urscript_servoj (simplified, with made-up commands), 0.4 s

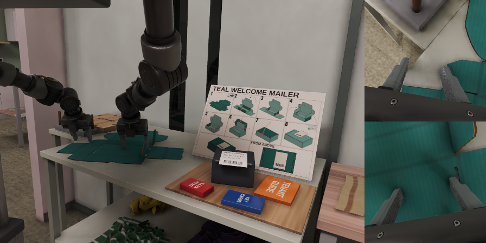R joints 33 1 -50 51 -18 -55 60, 593 -55 17, 38 3 -92, 9 -100 0, 82. L joints 34 11 -46 49 -15 -46 61, 645 204 15, 47 4 -88, 9 -100 0, 55. Torso joints 945. Base. Camera -385 -404 350, 96 16 -22, 17 -99 3
right: servoj([0.5835, 0.0121, -0.8742, 0.8829, -0.3138, -0.9523, 1.0465])
right: rq_move(66)
left: servoj([0.5943, 0.2002, -0.7985, 0.8585, -0.2699, -0.8013, 1.0597])
left: rq_move(127)
set_torso([0.945])
set_base([0.000, 0.000, 0.0000])

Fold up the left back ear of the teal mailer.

right: servoj([0.5923, -0.0045, -0.8792, 0.8198, -0.3059, -0.9150, 1.0362])
left: servoj([0.6028, 0.1886, -0.7959, 0.8485, -0.2745, -0.8064, 1.0586])
set_torso([0.944])
set_base([0.000, 0.000, -0.0006])
